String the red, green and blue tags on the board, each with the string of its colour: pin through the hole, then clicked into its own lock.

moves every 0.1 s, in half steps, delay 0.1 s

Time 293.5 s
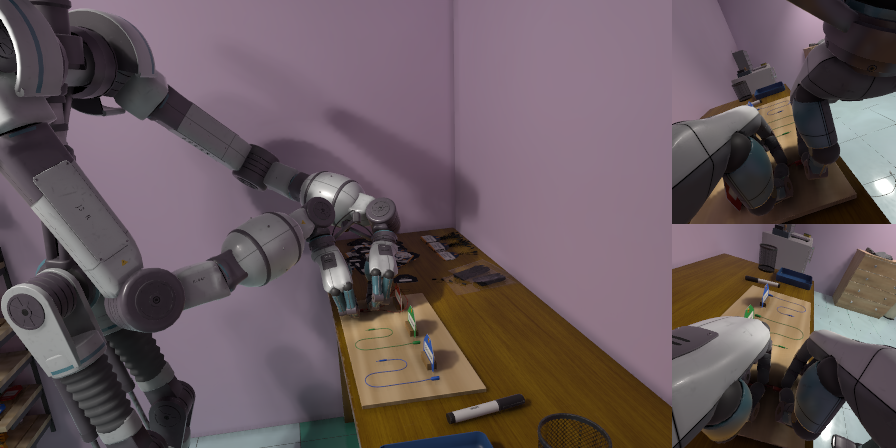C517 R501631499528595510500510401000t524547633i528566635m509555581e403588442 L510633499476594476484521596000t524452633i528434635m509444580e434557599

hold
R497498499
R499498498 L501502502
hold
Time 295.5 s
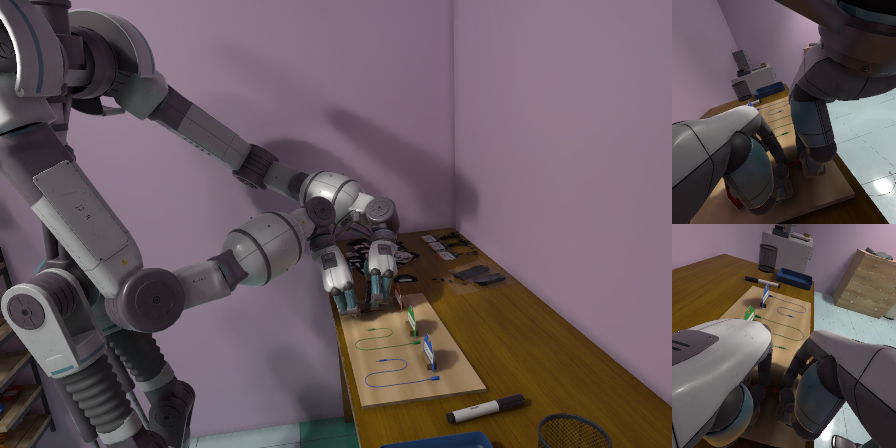C517 R501630498528595510499510401000t524547633i528567636m509555581e403588442 L510632499476594476483520597000t524452633i528434635m509444580e434556599

L499502498502498499500
R501502502500502500500m500500501 L499502498503494501500
L499502498504492503500i501504498
R501502502500502500500i500496498 L499504498504490503500t502495498i501505498
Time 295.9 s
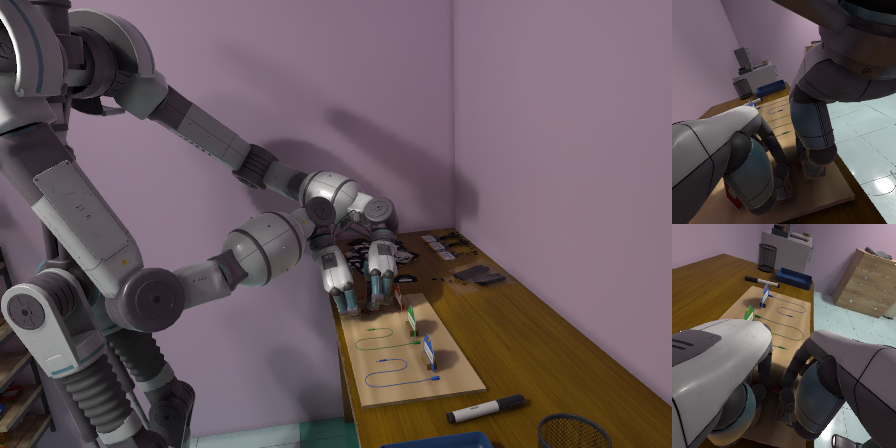C517 R501631499528595510499511401000t523547633i528567636m509555581e403588442 L510633499476594477481519596000t524452633i528434635m509444580e434556599

R502502499i500497498 L499504498503492501500m500500499
R502504499500502500500t501503498i500496498m500500499 L498504496503492501500t502494497i501506497e500494509
Rt501504498 Lt501493497i501507496
Rt501505498i501495498m500501498 Lt502492496i502508495
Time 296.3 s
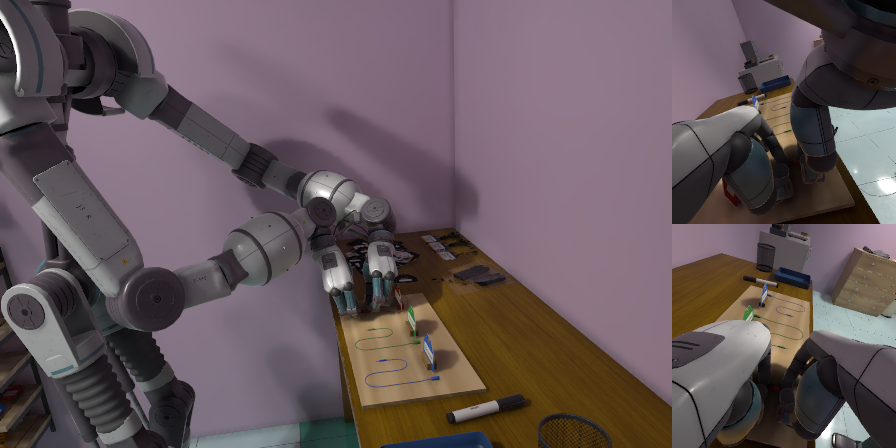C517 R501631499529595509497511401000t523547633i528567635m509555581e403588443 L510633499476595478475516595000t524452633i528434636m509444579e434556601

Rt501506497i501495497
Ri501494497
Rt501507497 L498500501t501490495i501510494
Lt502483491i502516490m500500501
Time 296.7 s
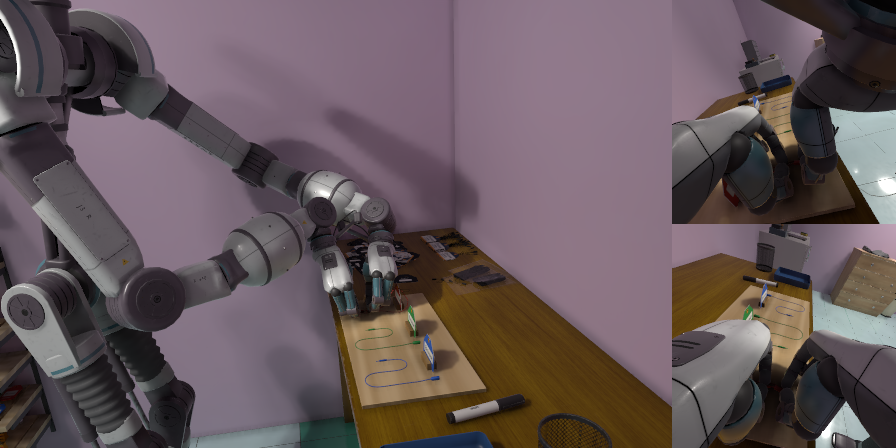C517 R501631499529595509497511401000t523547633i528567635m509556579e403588443 L510633499477595477475516595000t525452633i529434636m509444579e434555601

Lt504479487i504520486
Rm500500499 L498500501t504480488i504519487
Lt504478487i505521485m500500499
L497500499
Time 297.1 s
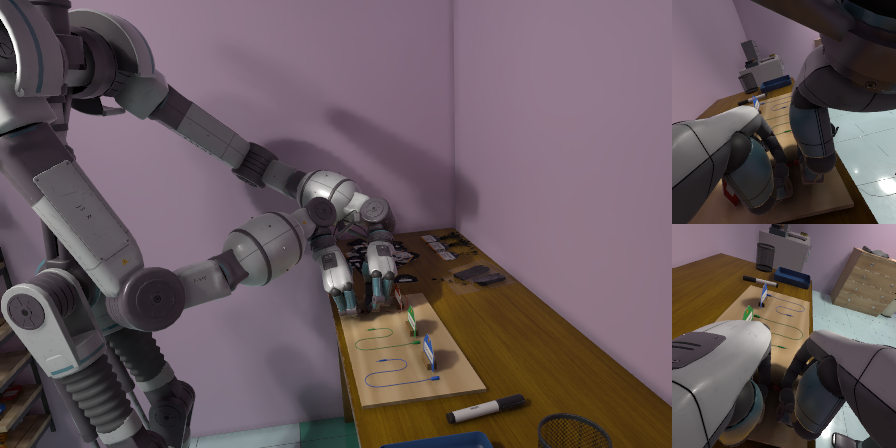C517 R501631499529595509497511401000t523547633i528567635m509556579e403588443 L509633499477595477475516595000t524452633i528434636m509444580e434555601

hold
hold
L497502499500506500500
L497500499500514500500
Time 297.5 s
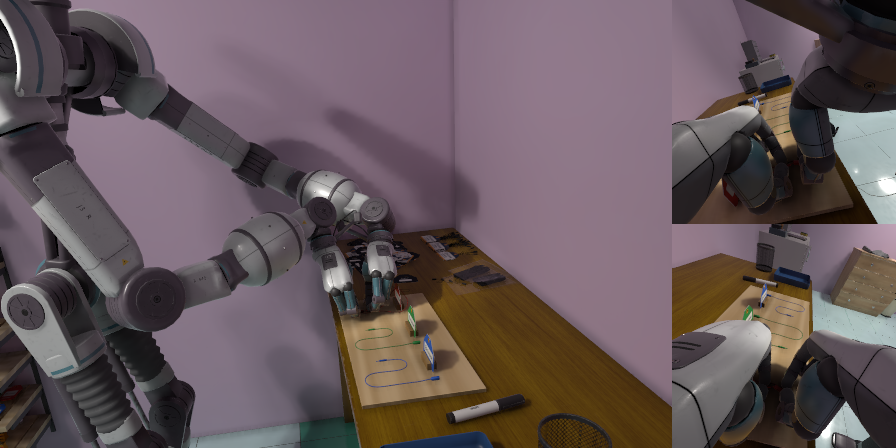C517 R501631499529595509497511401000t523547633i528567636m509556578e403588443 L509633499477595478475516595000t524451633i527434636m509444578e434555601

L499500498500518500500
L499502498500520500500
L499502498500520500500
L497500499500516500500
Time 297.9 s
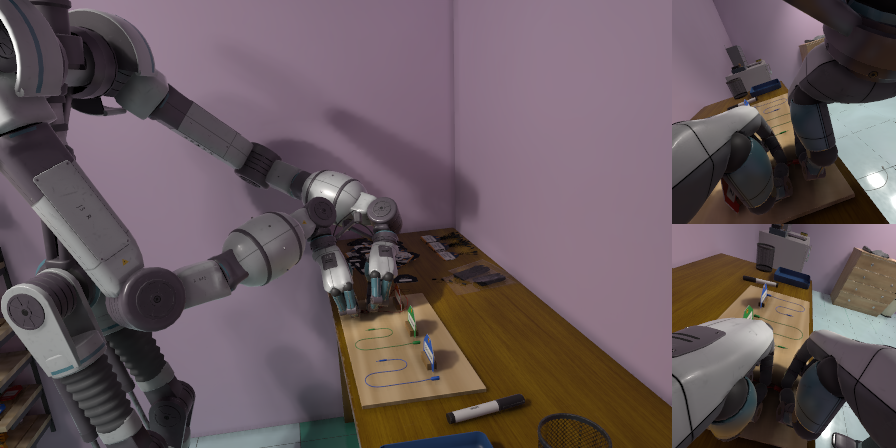C517 R501631499529595509497511401000t523547633i528567635m509556578e403588443 L509633499474595480486517598000t524451633i527434636m509444578e437555598

L497500499501510502500
hold
L498502501
hold
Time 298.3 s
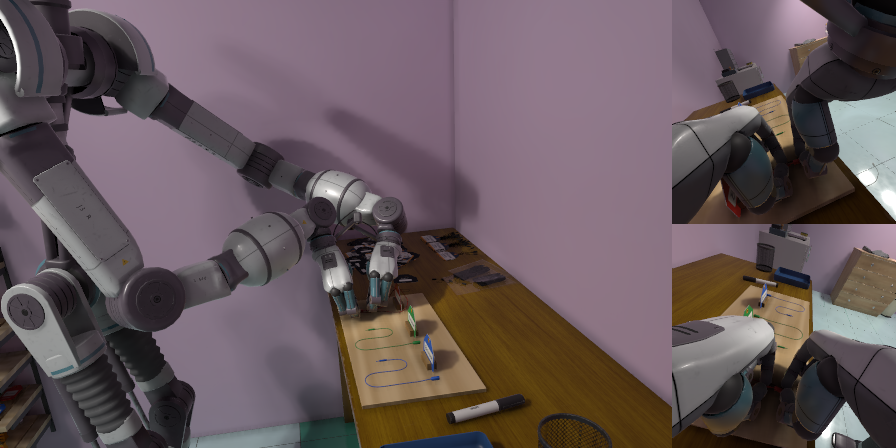C517 R501631499529595509497511401000t522547633i528567636m509556578e403588443 L509633499472594482493517598000t524451633i527434637m509444578e439555595

hold
R502502499498496501500 L497502499500504500500
R502502499500494500500 L497502499500506500500
R504502498500492500500 L497502499502508499500
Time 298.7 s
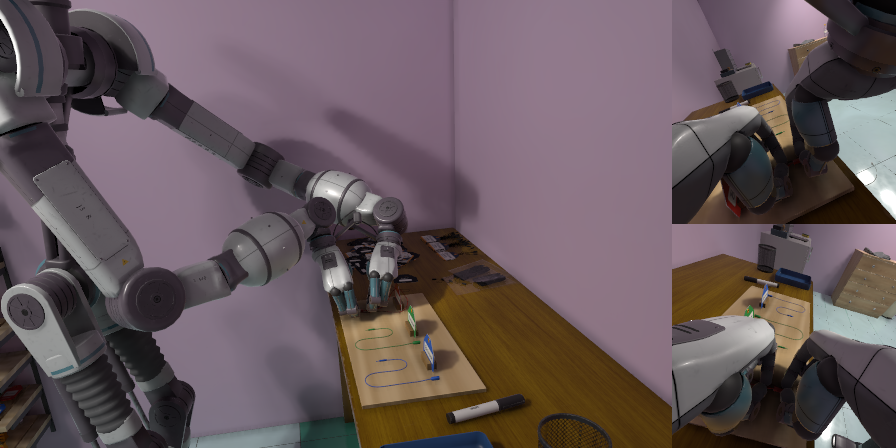C517 R501631499528595509498510401000t522547633i528567636m509556578e403588442 L509633499472594482494517598000t524451633i527434637m509444578e439555595

R504502498500492500500 L497502499502508499500
R504502500500492500500e508498485 L497502499500508500500
R503502501501492502500 L497504499500508500500
L497504499500506500500
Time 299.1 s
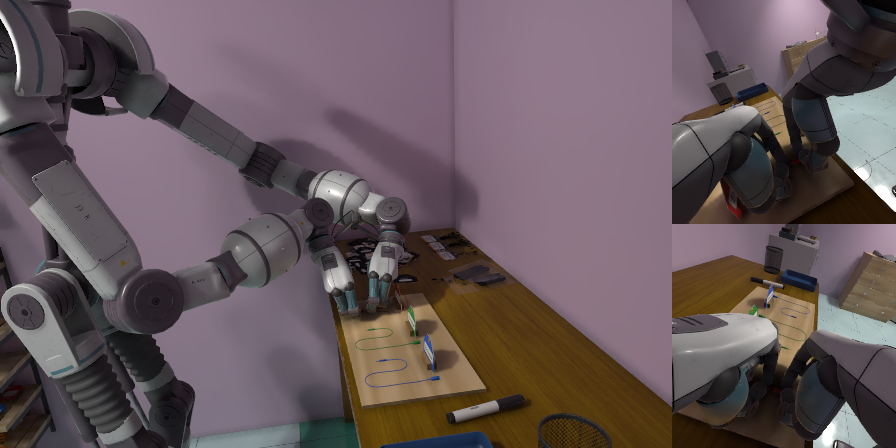C517 R501631499528595511505510401000t522547633i528567636m509556578e403588440 L509633499472595484500517599000t524451633i527434637m509444578e441555593

R502502499500498500500
hold
hold
Rt504510495i502490495m500500501
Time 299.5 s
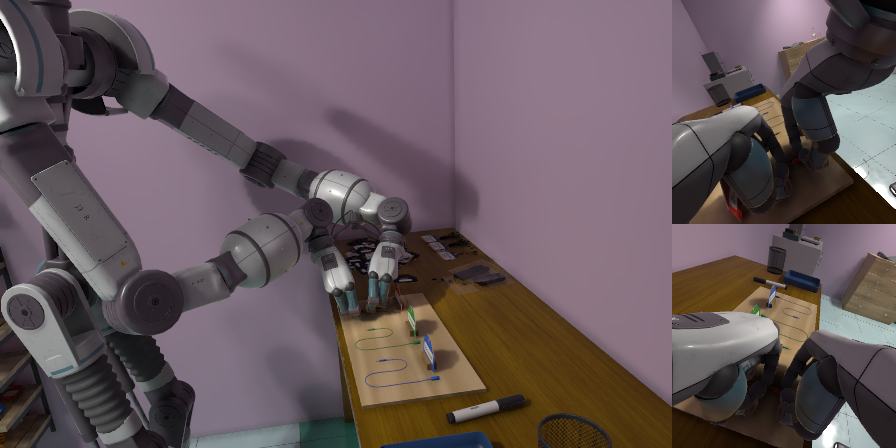C517 R501631499527595512506510401000t522547633i528567636m509556578e404588438 L509633499471595485502517599000t524451633i527434637m509444578e441554592

Rt504513493i502488493
Ri503487493
Rt504514492
hold
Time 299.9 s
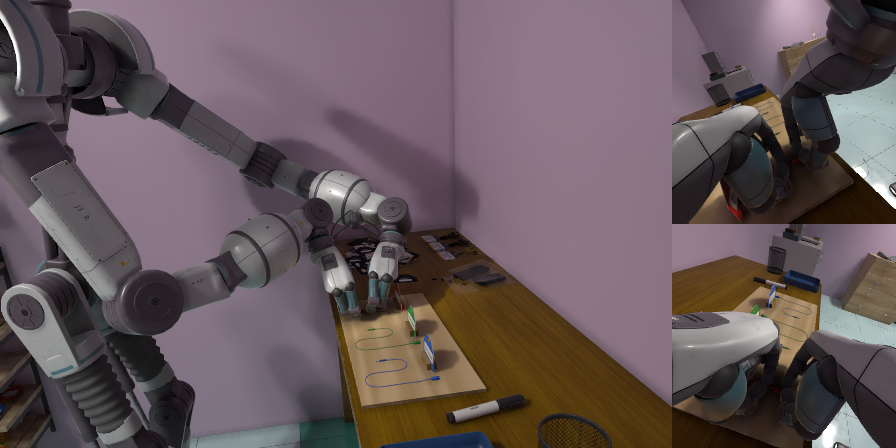C517 R501631499527595512506510401000t522547633i527566636m509556579e404588438 L509633499471595485502516599000t524451633i527434637m509444578e441554592

Rm500500499
hold
R504502500500504500500 L497502499500498500500
R505502502500508500500
R505502502500508500500 L495504498500496500500
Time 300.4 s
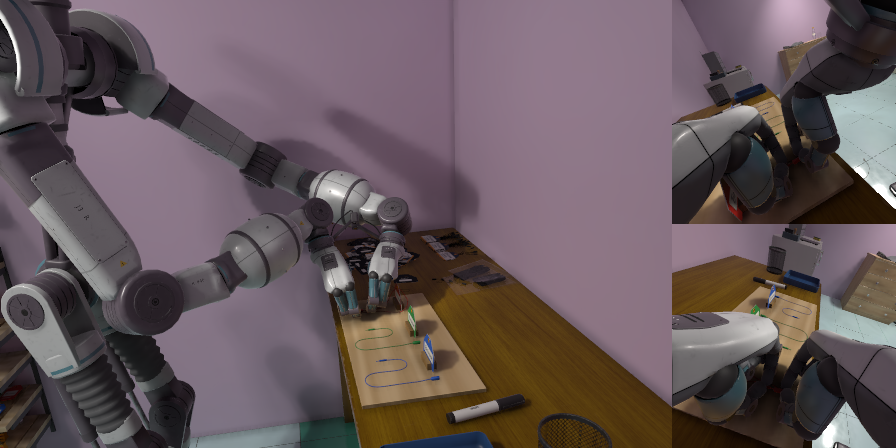C517 R501631498527595512506510401000t522547633i528566636m509556578e404588439 L509633499471595485502516599000t524451633i527434637m509444578e441555592

R504502500500508500500
R504502500
hold
hold
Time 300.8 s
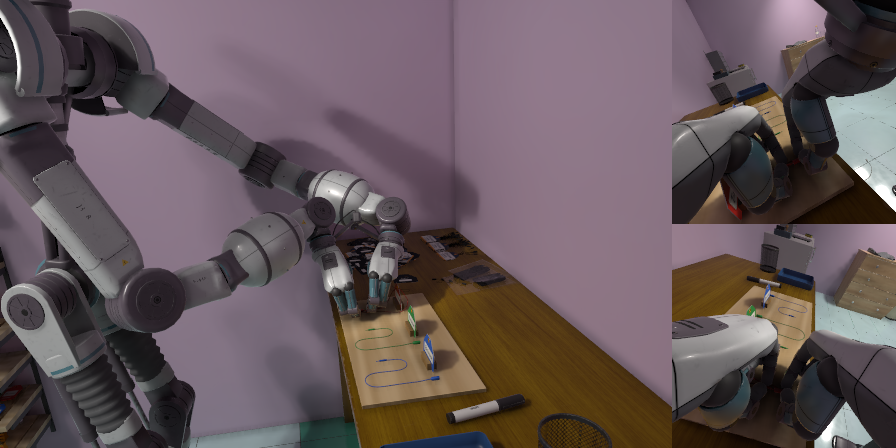C517 R501631499528595510500511401000t522547633i528566636m509556578e404588441 L509633499472595484500516599000t524451633i527434637m509444578e441555593

R507502501500502500500 L493504499500496500500
R507502501500504500500 L493504499500494500500
R507502501500506500500 L491504500498494501500
L491504500498494501500
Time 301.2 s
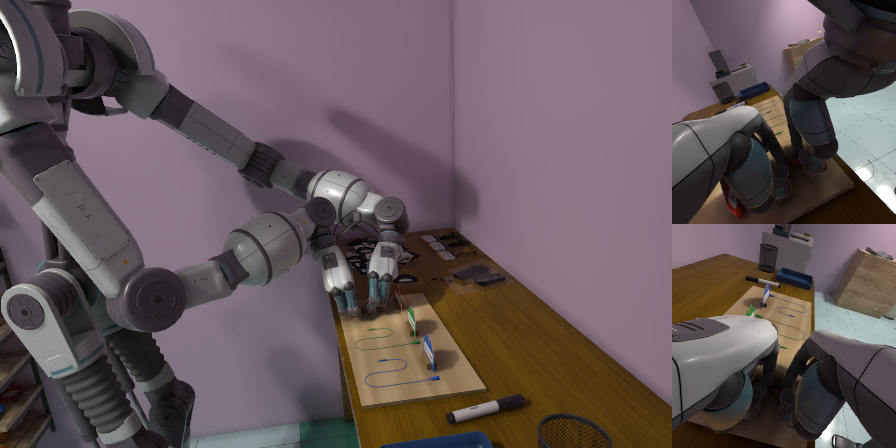C517 R501631499528595510499511401000t522547633i528567636m509556578e404588442 L509633499473595484497516599000t524451633i527434637m509444578e440555594

R509502500
R509502500500502500500
L493504499501500502500
hold
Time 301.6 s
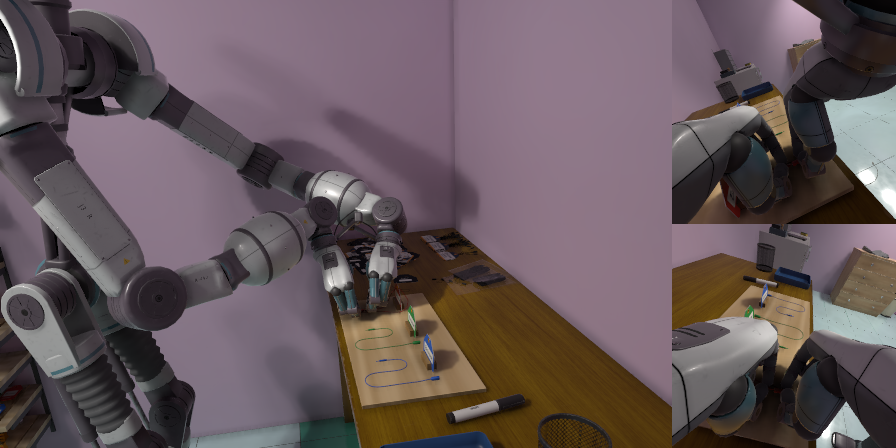C517 R501631499528595509497511401000t522547633i527567636m509556578e404588443 L509633499473595482495517598000t524451633i527434637m509444578e439555595

R506504499
Rt506517491i503484490 L491504500500500500500
R506504499498502501500t507521487i505480486m500500501 L491504500500498500500
R508504498498504501500t507522487 L489504501500496500500
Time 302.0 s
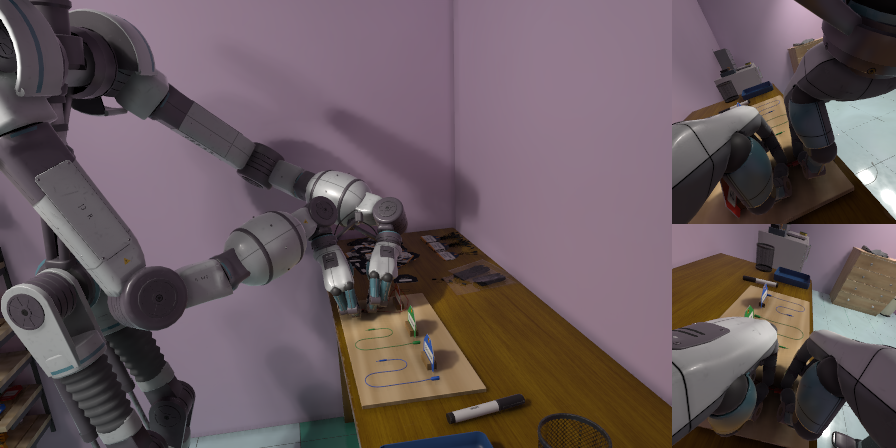C517 R502631499529595509497511401000t522547633i527567636m509556578e404588443 L509633499472595482494517598000t523451633i527434637m509444578e439555595

R509504500500506500500i504479486 L489504501500494500500
R509504500500506500500 L488504499500492500500
R509504500500506500500m500500499e514494501 L488504499500494500500
Rt506522487i505478485e519492497 L488504499501496502500
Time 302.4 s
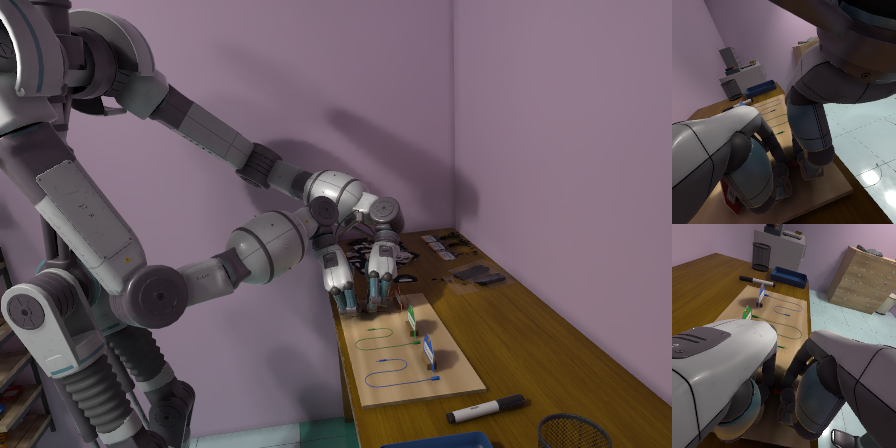C517 R502631499529595508494510401000t522547633i527567636m509556579e404588445 L509633499474595482491517598000t523451633i527434637m509444578e437555597

R511504499
hold
L488504499498500501500
hold
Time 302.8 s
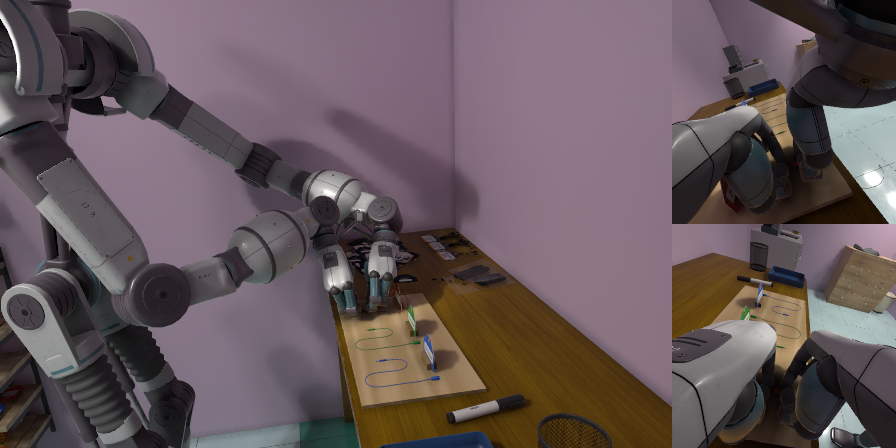C517 R502631499529595508492510401000t522548633i527567636m509556578e406587444 L509633499474595481488516598000t523451633i527434637m509444578e437555597

L494504501500500500500
hold
hold
R509504500 L493504499
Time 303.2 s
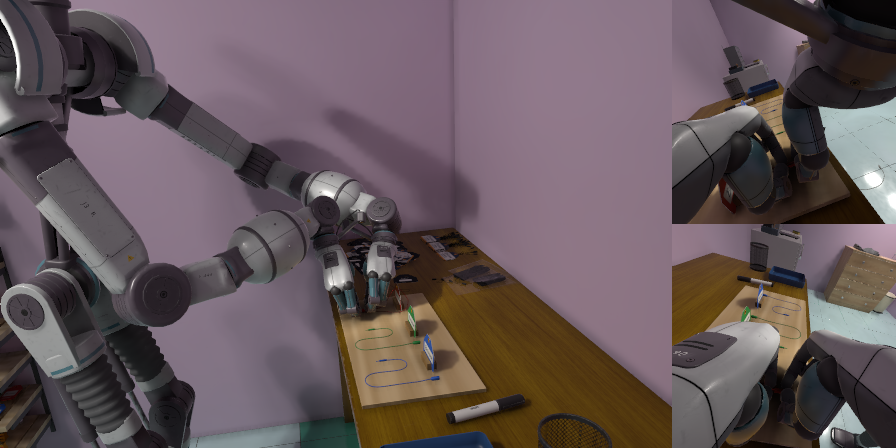C517 R502631499529595508492510401000t522547633i527567636m509556578e406587444 L508633499474595481487517598000t524451633i527434637m509444578e436556598

R511504499
R513504500 L490504498
L488504499
R513504500 L486504499
R513504500
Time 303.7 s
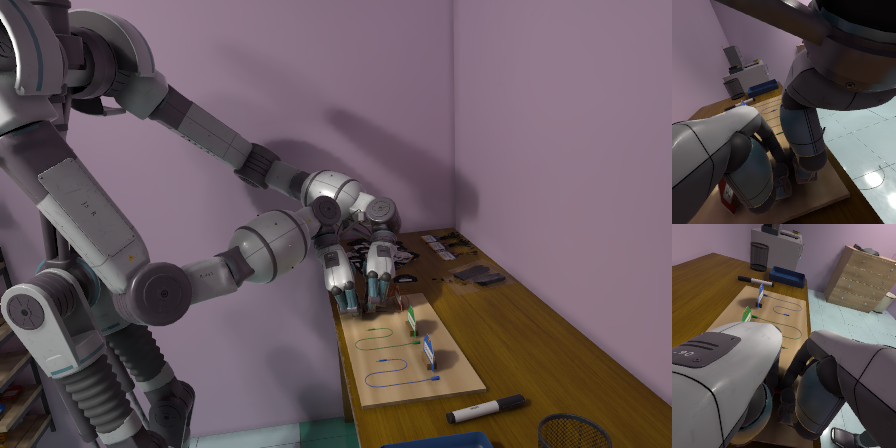C517 R502631499529595508492510401000t522548633i527567636m509556578e406587444 L508633499474595481487517598000t523451633i527434637m509444578e436556598

R513504500
Lt506480488i505522484
hold
hold
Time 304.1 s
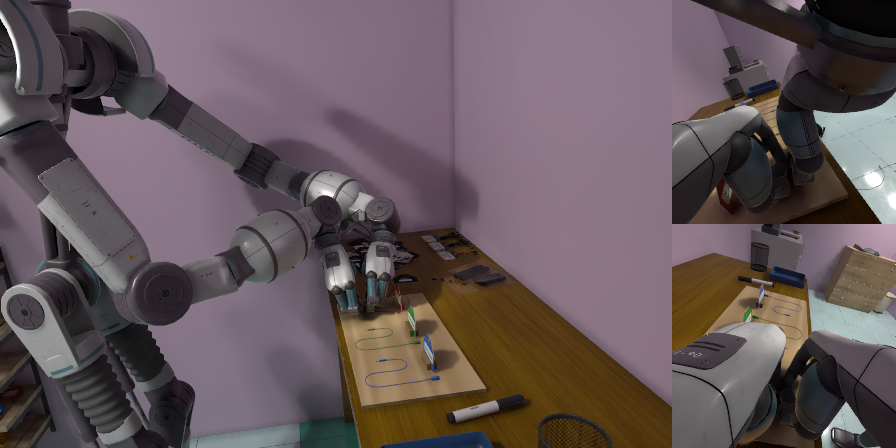C517 R503631499529595508492510401000t522548633i527567636m509556578e407587444 L507633499474595481487517598000t521449632i528435636m509444578e436556598

hold
hold
hold
R508504498 L493504499
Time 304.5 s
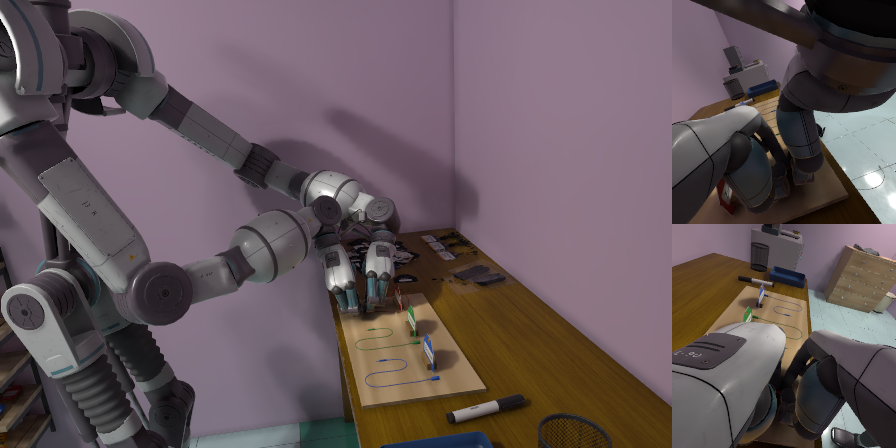C517 R503630499529595508492510401000t522548633i527567636m509556578e407587444 L507633499474595480487517598000t521449632i528435637m509444578e436556598

R504504498 L496504500
hold
hold
Rt505519490i504481487
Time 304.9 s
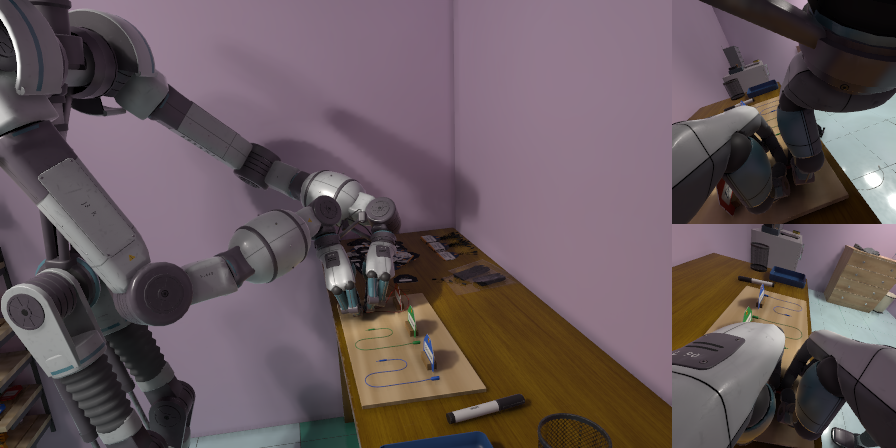C517 R503630499529595508492510401000t522548633i527567637m509556578e406587444 L507633499474595480487517598000t521449632i528435637m509444578e436556598

R502504499t504515492i503485490
Rt504512494i503487492
Rt504510495i502489493
Rt503509496i502490494
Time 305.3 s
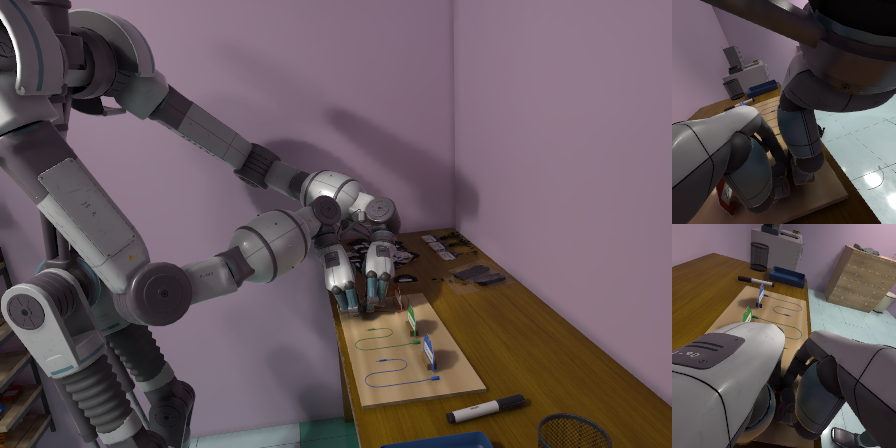C517 R503630499529595508492510401000t522548633i527567637m509556578e406587444 L507633499474595480487517598000t521449632i528434637m509444578e436556598

Rt503508496i502491494
Rt503507497i501492495 Lt505485491i504517488
R504506498 L498504501t501495497i501506496
R502506499t503506498i501493496 Lt500501500i500500501
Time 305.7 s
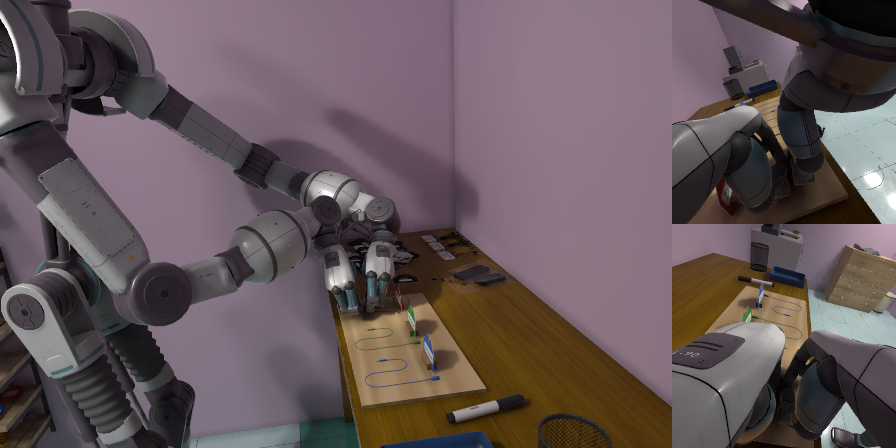C517 R502630499529595508492510401000t522548633i528567636m509556578e406587444 L507633499474594481487517598000t521449632i528434637m509444578e436556598

L501502502i500499500
Lt500501500
L504502500t501502500i500498500m500500501
Ri501494497 L507500501t501504500i500496500
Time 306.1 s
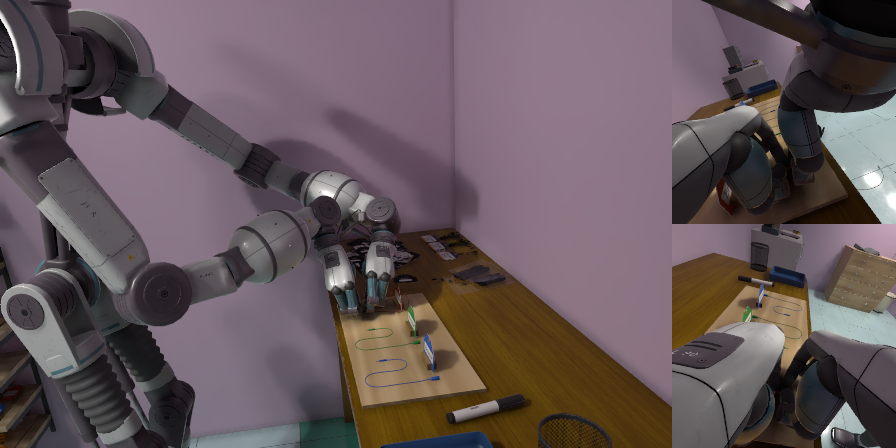C517 R502631499529595508492510401000t522547633i528566636m509556578e406587444 L507633499474594481488517598000t521451632i527433637m509444578e436556598

L507500501t501508500i499491499m500501505e507492501
Rt502507497 L505500502t502508501i499491499m500502509
Lt502505501i499495499m500502509
Lm500500507
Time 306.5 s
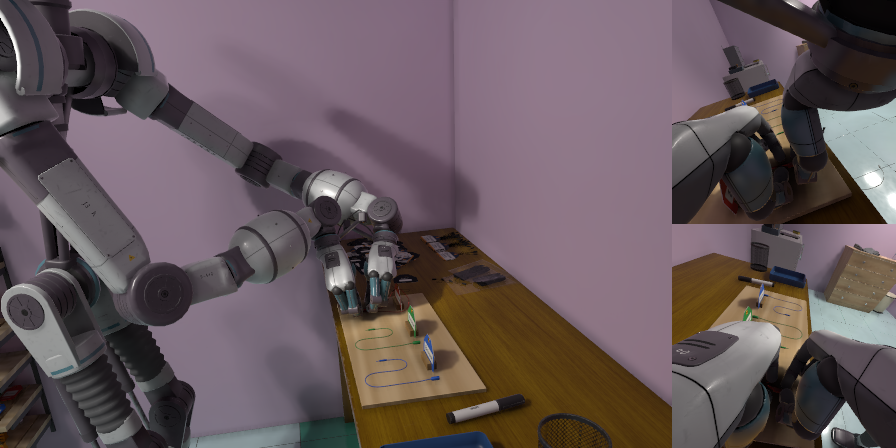C517 R503631499529595508492510401000t523547634i528566636m509556578e406587444 L509633499474595481488517598003t523458633i527424636m509446585e437555598

Lm500499505
Lm500499504
hold
hold
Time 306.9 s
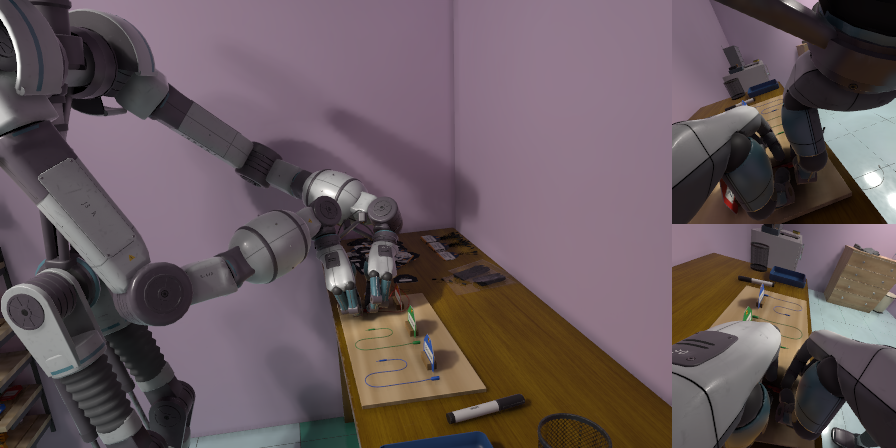C517 R503631499529595508492510401000t523547634i528566636m509556578e406587444 L509633499474595481488516598004t524459633i526424636m509446592e437555598

L501502497498496505500t501501501
L501502497498492513500
L501502497497490515500
L501502497497490515500
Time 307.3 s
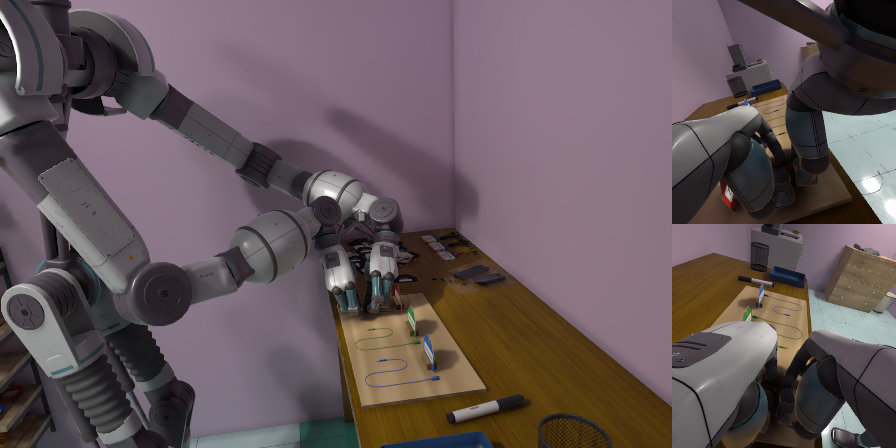C517 R503631499529595508492510401000t523547634i528566636m509556578e406587444 L509633499470593479484517597004t524459633i526424636m509445593e437555597

Lt500501500
L499502498
hold
hold
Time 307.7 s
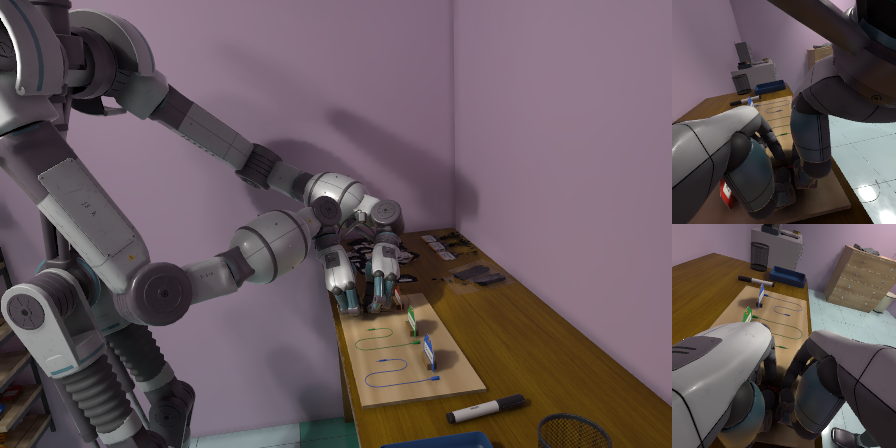C517 R503631499529595508492510401000t523547634i528566636m509556578e406587444 L508633498465591477479517596004t524459633i526424636m509445593e437556596

Rt501507496i501495498 Lt500499501i500502500
Lt500495500i501505500
Li501505500
Li501505500
Lt499497500i500505500
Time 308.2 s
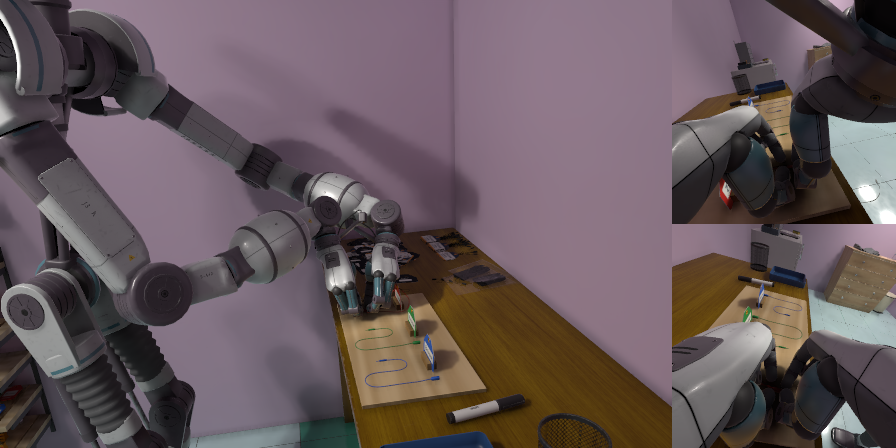C517 R503631499529595508492510401000t523547634i528566636m509556578e406587444 L508633498465591477479517596000t525456633i527428636m509445593e437556596

Lt499497500i500505500
Lt500497500i501504500
Lt500501500i500501500
Lt500499498i500502498m500500499
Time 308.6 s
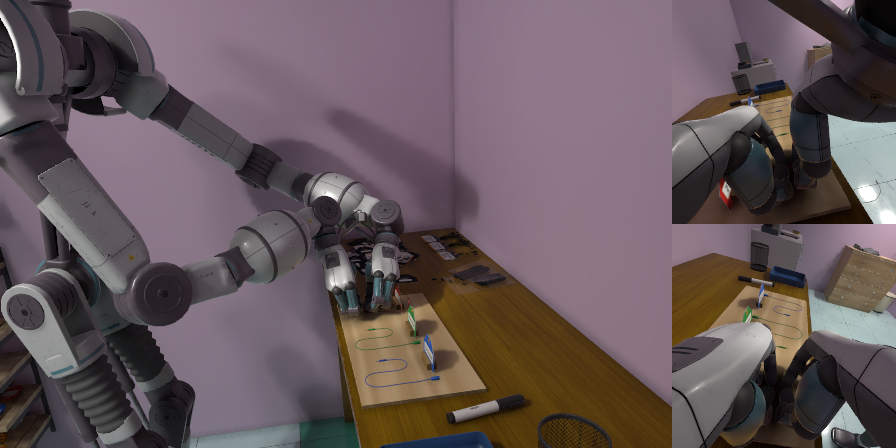C517 R503631499529595508492510401000t523547634i528566636m509556578e406587444 L508633498465591476479517596000t524453633i528433636m509445593e437556596

Lt501496497i501504497m500500496
Lt501491496i501508495
Li501507497m500500496
Lt500497499i500503499m500500496
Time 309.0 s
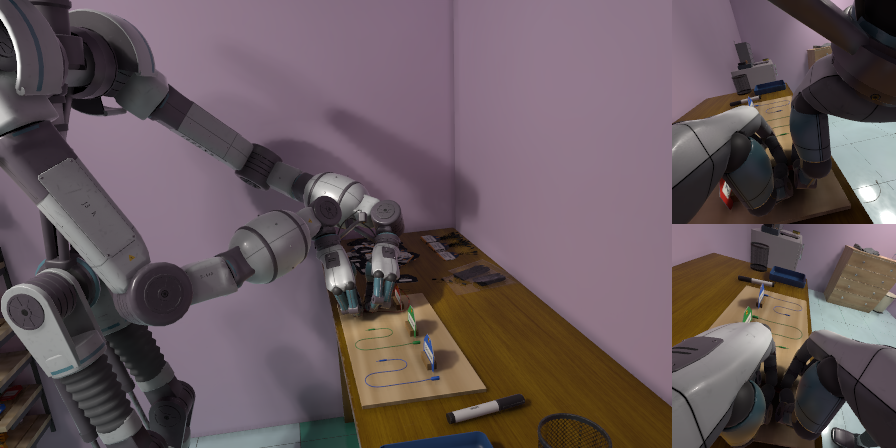C517 R503631499529595508492510401000t523547634i528566636m509556578e406587444 L508633498465591476479517596000t524452632i528436634m509445589e437556596

Lt500500501i500501500m500500496
Li501500500m500500496
Li501500500m500500497
Li500501500m500500499
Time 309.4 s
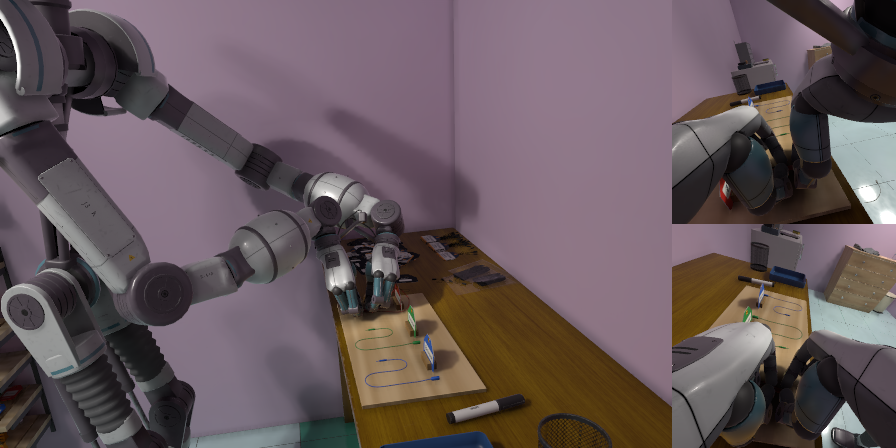C517 R503631499529595508492510401000t523547634i528566636m509556578e406587444 L508633498465591476479517596000t524452633i528436635m509445585e437556596

Lt501498499i500502499m500500501
Lt501496498i500504498
Lm500500499
R502504499 L500502500m500500497
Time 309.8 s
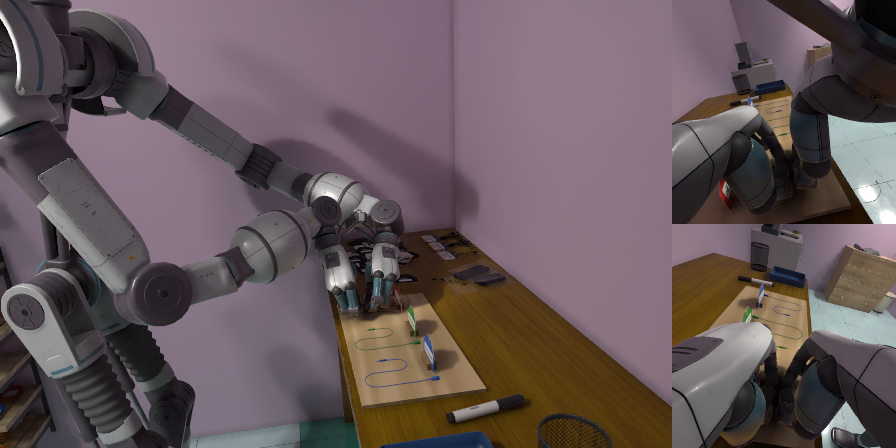C517 R503631499529595508492510401000t523547634i528566636m509556578e406587444 L508633498465591476479517596000t524452633i528435635m509445584e437556596

L497502499t501496498i501504498m500500496
R503504501 Lm500500497
Lm500499497
Lt501497499i500502499m500499499
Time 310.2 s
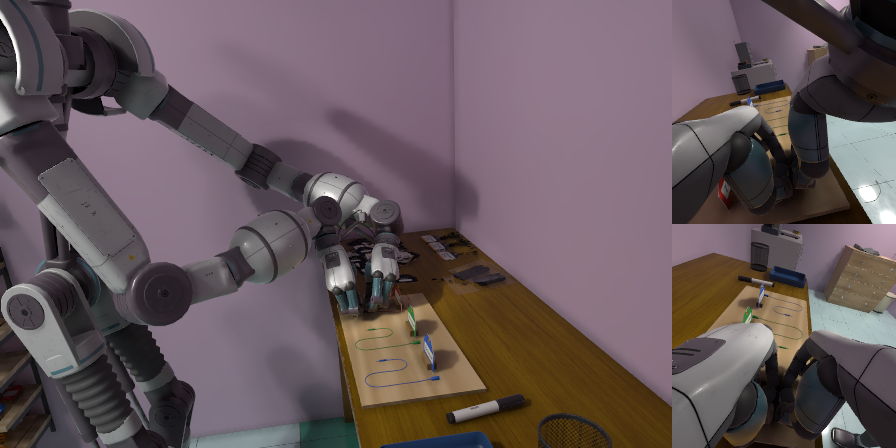C517 R503631499529595508492510401000t523547634i528566636m509556578e406587444 L508633498465591476479517596000t524452632i528436635m509445581e437556596

Lm500500502
Rt500510495i501493497m500500501 Lm500501504
Rt501516491i502487493m500499503 Li501503499m500501505
R503504501t503523485i504481487m500499502 L498502501t501496499i501504498m500501504
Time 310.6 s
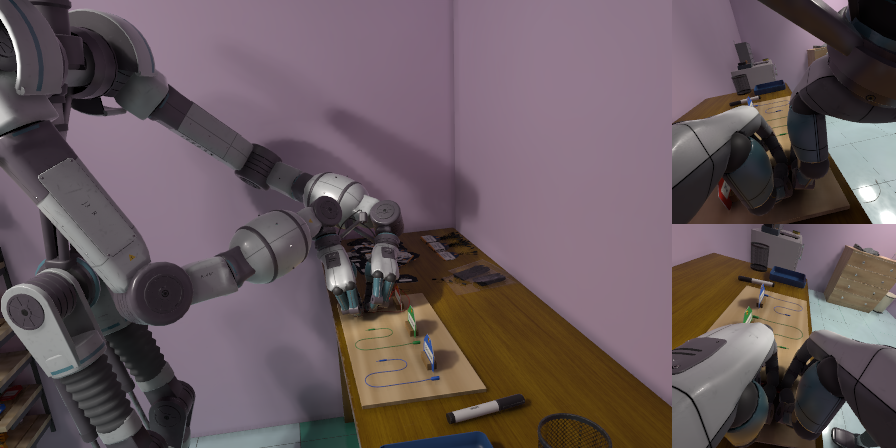C517 R503631499529595508492510401000t523547634i528566636m509556578e406587444 L508633498465591476479517596000t524452632i528436635m509445582e437556596

R504504500t503523485i503480487 L497502499t500497499i500503499m500500504
R506502499t504523485m500501499 L496502500m500500503
R504504500t505523485i503479486 L496502500
R504504500 L496504500t501497499m500500502
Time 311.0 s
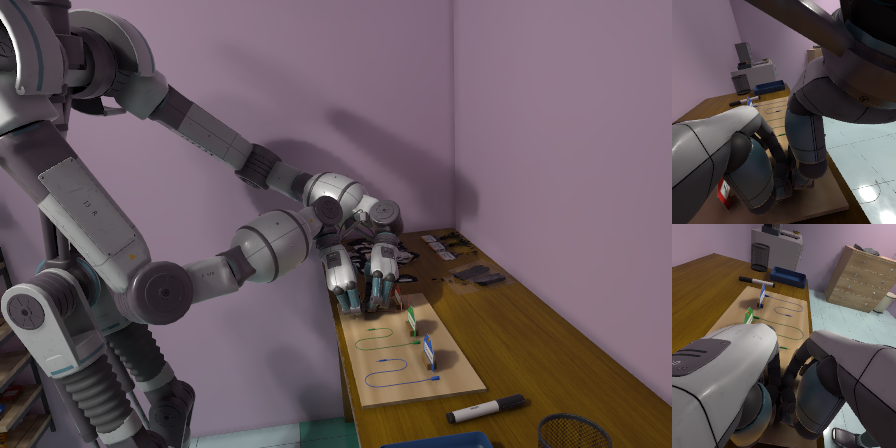C517 R504631499529595508492510401000t521548633i528567637m509555580e407587444 L508633498465591476479517596000t523451632i528436635m509446587e437556597

R507504501 L495504498m500500501
L493504499t502496499i501504498
R507504501 L494506501501500502500m500500499
L496506500t501495498i501505497
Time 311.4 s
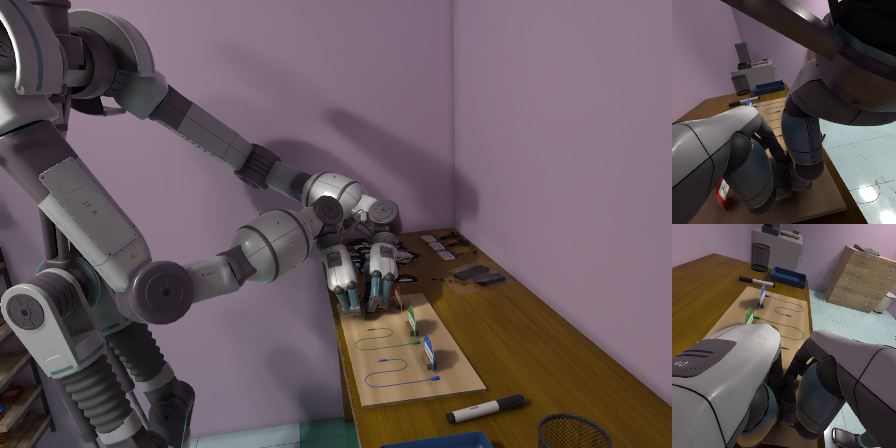C517 R504631499529595507492510401000t521548633i528567637m509556579e407587445 L507633498465591476479517596000t523451632i528436635m509446588e436556597

Lt501495498i501506497
L495506498500500500500t501494498m500500499
Li501507497
R504504500t506520488i504481488m500500499 Lt502493497i502507496
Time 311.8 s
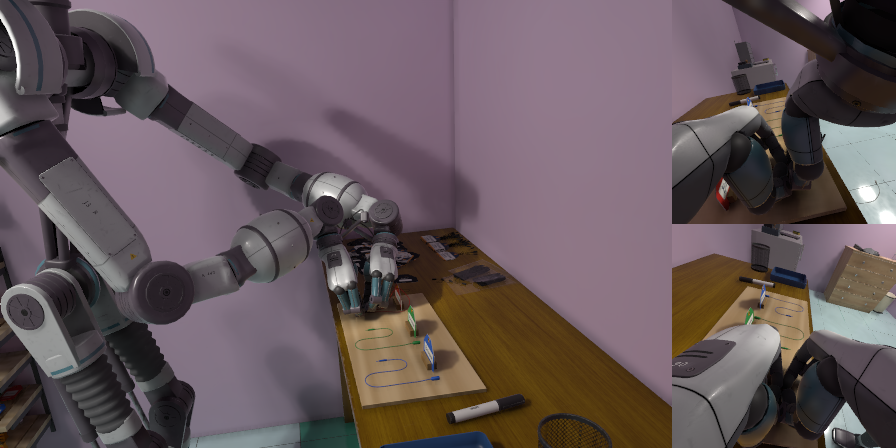C517 R504631499529595507492510401000t521548633i527567637m509556579e407587445 L507633498465591476478517596000t524450632i528436635m509446587e436556597

R502504499t505516491i503485491 Li502508496m500500499
Rt504513492i502488493 Lt502492497
Rt504512493i502489494 Li501509495m500500499
Rt504511494i502491495 Lt501492496m500500499
